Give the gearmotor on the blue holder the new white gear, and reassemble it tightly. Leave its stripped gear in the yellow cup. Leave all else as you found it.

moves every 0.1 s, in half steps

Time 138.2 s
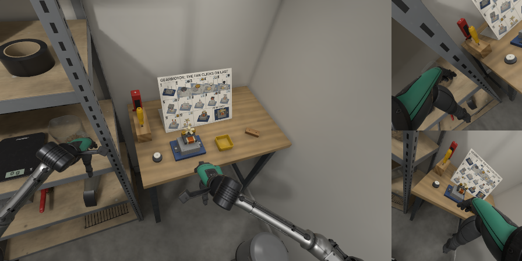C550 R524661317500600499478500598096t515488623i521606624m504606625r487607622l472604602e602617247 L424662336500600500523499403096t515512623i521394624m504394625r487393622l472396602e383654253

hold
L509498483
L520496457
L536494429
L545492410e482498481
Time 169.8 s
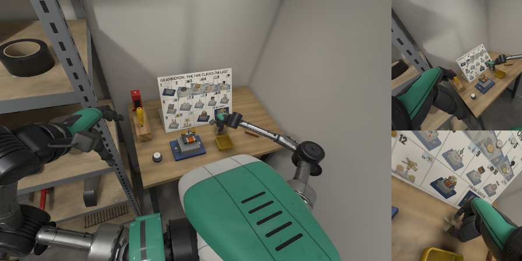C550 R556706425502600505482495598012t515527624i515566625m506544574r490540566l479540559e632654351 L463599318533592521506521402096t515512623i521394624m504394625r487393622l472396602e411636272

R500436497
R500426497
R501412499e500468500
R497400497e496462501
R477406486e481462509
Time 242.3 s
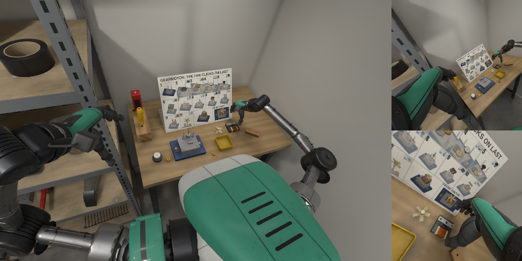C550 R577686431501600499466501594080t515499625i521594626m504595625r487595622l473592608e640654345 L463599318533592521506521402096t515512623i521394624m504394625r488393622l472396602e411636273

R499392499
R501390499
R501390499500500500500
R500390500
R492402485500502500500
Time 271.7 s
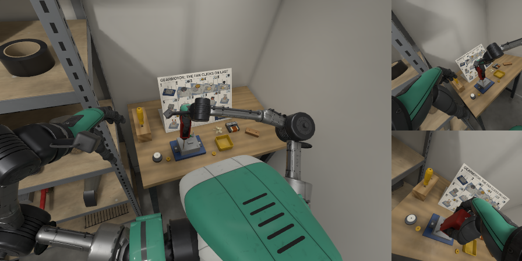C550 R506654379496600499476500597035t519521624i521572625m504571625r488569621l473566609e599617355 L464599318533592521505520402090t515506624i521401625m504400625r488400622l472400605e412636273

hold
hold
hold
R501514501
R501500501
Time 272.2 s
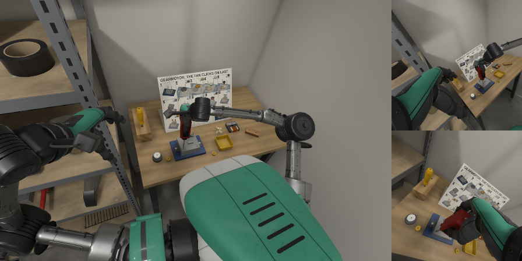C550 R506654379497600498476501597035t519521624i521572625m504571625r488569621l473566609e599617355 L463599318533592521505520402090t515506624i521401625m504400625r488400622l472400605e412636273

R500488500
R501476501
R510470502t501541484r500494499e506486492
R522474504t501540484i499476493m501488496e519488491
R538484512
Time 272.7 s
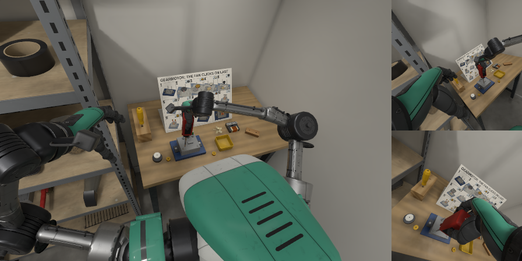C550 R509649380498600498476502597035t519521624i521572626m504571625r487568622l473566609e600615353 L463599318533592521505520402090t515506624i521401625m504400625r488400622l472400605e412635273

R549494518t501539485i499477493
R554498521500502500500t501538486m500488496r501494498
R553498519
R547498516t500537486i500478493
R539498513t500537487r501495499
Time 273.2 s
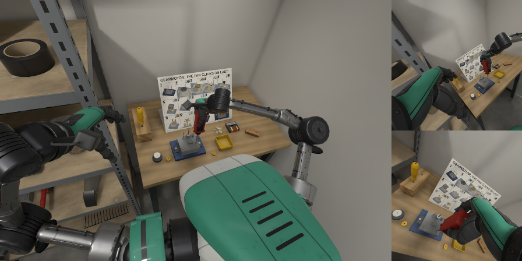C550 R521649384497600498476502597035t519521624i520572626m504571625r487568622l473566609e611618352 L463599318533592521505520402090t515506624i521401625m504400625r488400622l472400605e412635273

R524498508i500478494
hold
hold
R500498500
hold
hold
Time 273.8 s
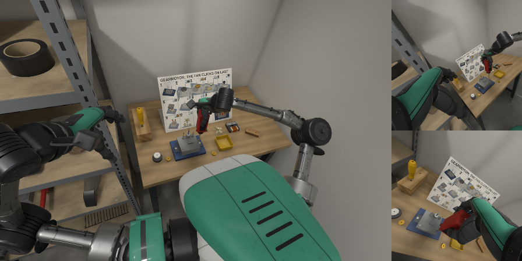C550 R523649385498600498476502597035t519521624i521572626m504571625r487568622l473566609e614619352 L463599318533592521505520402090t515506624i521401625m504400625r488400622l472400605e412635273

hold
R501510499503500500500t500536487i500479494m501489497
R501520499e506500497
R501522499503500500500
R501514499
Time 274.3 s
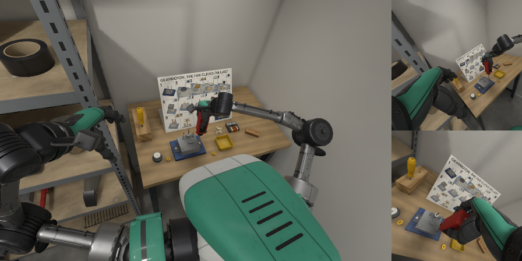C550 R524653385498600499476500597035t519521624i521572626m504571626r487568622l473566609e615619352 L463599318533592521505520402090t515506624i521401625m504400625r488400622l472400605e412636274

R500514500
R500514500
R499516499
R500522497
R500522500
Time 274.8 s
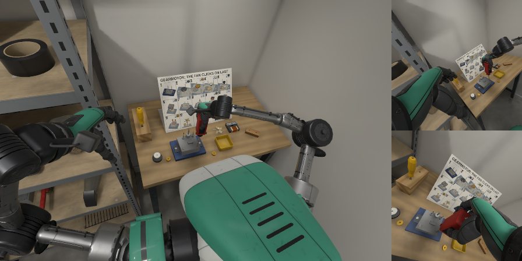C550 R524654385497600501476499597035t519521624i521572626m504571625r487568622l473566609e615621352 L463599318533592521505520402090t515506624i521401625m504400625r488400622l472400605e412636273

R501522501t500538486i499477493m500488496r501494498
Rt500539485i499476493
hold
Rt500541484
Ri499476492
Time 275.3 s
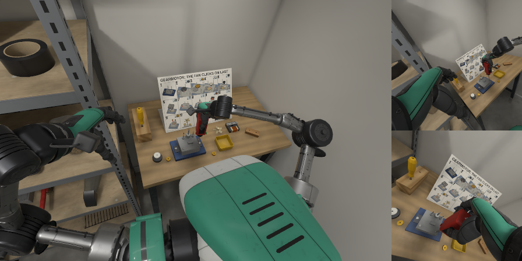C550 R523654385496600501476499597035t520521624i521572626m504570625r487567621l473566609e615621352 L463599318533592521505520402090t515506624i521401625m504400625r488400622l472400605e412636273

hold
hold
hold
Rt500543482i500474492m501488496
hold
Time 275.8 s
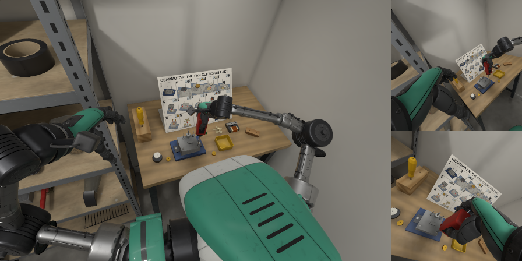C550 R523654385496600501476499597035t521521624i520572625m504570625r487567621l473566609e615621352 L463599318533592521505520402090t515506624i521401625m504400625r488400622l472400605e412636273

hold
hold
hold
hold
hold
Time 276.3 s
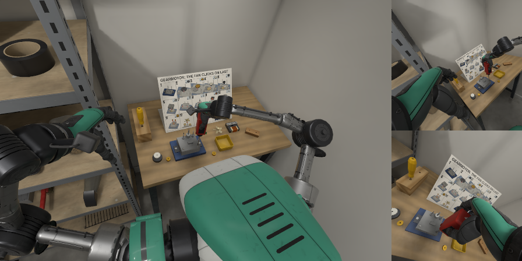C550 R523654385496600501476498597034t522522624i520572625m504570625r487567621l473566609e616621352 L463599317533592521505521402090t515506624i521401625m504400625r488400622l472400605e412636274

hold
hold
hold
hold
hold
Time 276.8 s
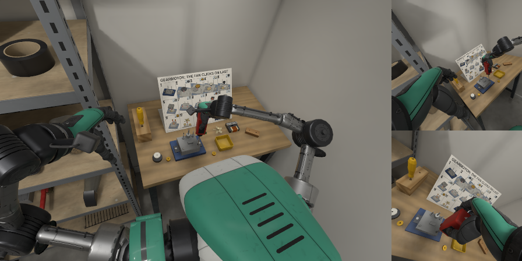C550 R523654385496600501476498597034t522522624i520572625m504570625r487567621l473566609e616621352 L463599318533592521505520402090t515506624i521401625m504400625r488400622l472400605e412636274

hold
hold
hold
hold
hold
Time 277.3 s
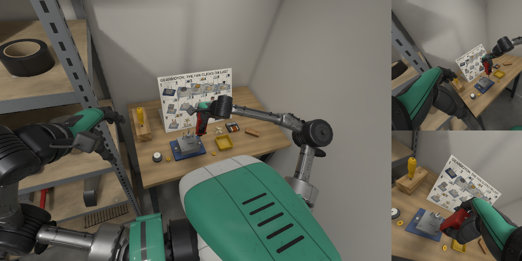C550 R523654385496600501476498597034t522522624i520572625m504570625r487567621l473566609e616621352 L463599317533592521505521402090t515506624i521401625m504400625r488400622l472400605e412636274

hold
hold
hold
hold
hold
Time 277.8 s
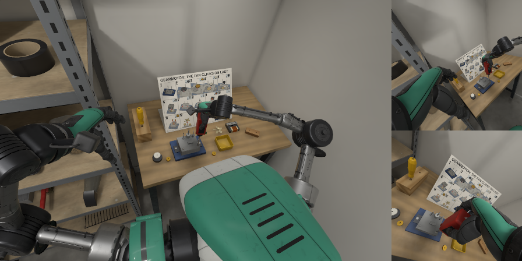C550 R523654385496600501476498597034t522522624i520572625m504570625r487567621l473566609e616621352 L463599317533592521505521402090t515506624i521401625m504400625r488400622l472400605e412636274

R503514503
R503504503
R501492501
R500482500
R499472499t499541483i500475492
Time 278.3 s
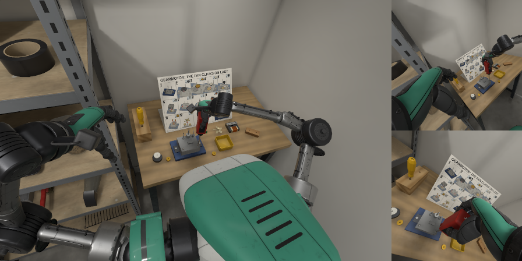C550 R524652386497600499476500597035t521521624i520572626m504570625r487567621l473566609e615620352 L463599318533592521505520402090t515506624i521401625m504400625r488400622l472400605e412636274

R500470497
R500480497t499539485i500476493
hold
hold
hold
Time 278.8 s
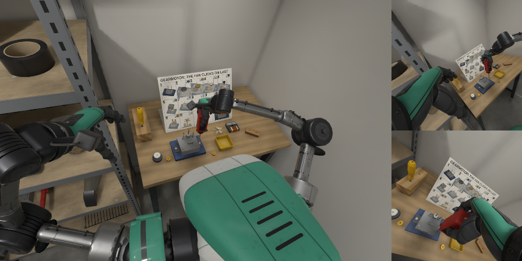C550 R524649385498600500476500597035t521521624i521572626m504570625r487567621l473566609e614619352 L463599318533592521505520402090t515506624i521401625m504400625r488400622l472400605e412635274

Rt499538485i499477493m500489496
R501498499
hold
hold
hold
R522490491500506500500
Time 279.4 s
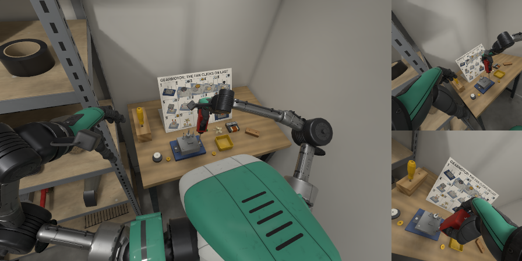C550 R524649385497600500476500597035t521521624i520572626m503570625r487567621l473566609e614619352 L463599318533592521505520402090t515506624i521401625m504400625r488400622l472400605e412636274

R542484481500512500500
R559476473499516501500e544492477
R564476472499518501500e547492474
R556478476499516501500e541496476
R542484481500512500500e529498482
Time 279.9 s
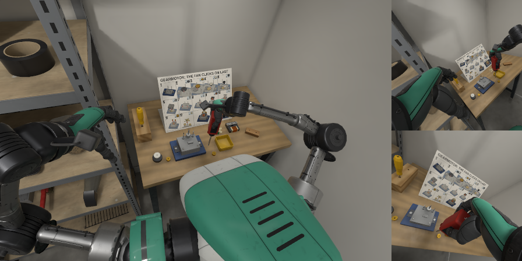C550 R537644379496600500489500599035t521521624i520572626m503570625r487567621l473566609e624618346 L464599318533592521505520402090t515506624i521401625m504400625r488400622l472400605e412635273

R523492490
hold
hold
hold
hold
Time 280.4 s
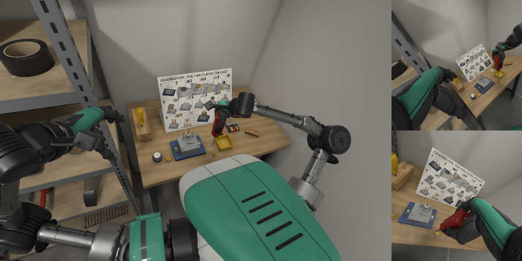C550 R540643378496600500492500600035t521521624i520572626m503570625r487567621l473566609e626618345 L463599318533592521505520402090t515506624i521401625m504400625r488400622l472400605e412636274

B503501509
B507502524
B512503541
B516504554
B519506565
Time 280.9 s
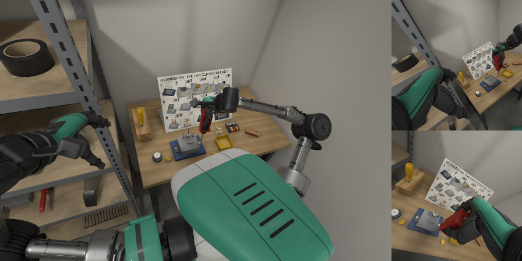C550 R523643382496600499479500598035t521521624i520572626m503570625r487567621l473566609e615618357 L455599313530592525517520404090t515506624i521401625m504400625r488400622l472400605e409636264

B521507571
B521507571
B520506566
B516505557
B513503544
